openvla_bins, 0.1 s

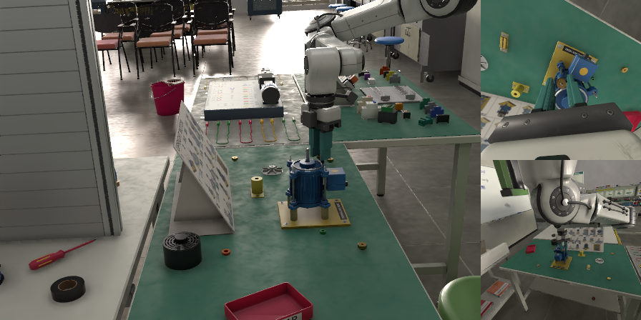R 200 -18 1366, 5 94 35, 55 27 -79, 25. Base. Camera 1369, -5 -93 -36

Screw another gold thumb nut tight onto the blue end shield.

128 122 124 128 122 126 68 128 128 128
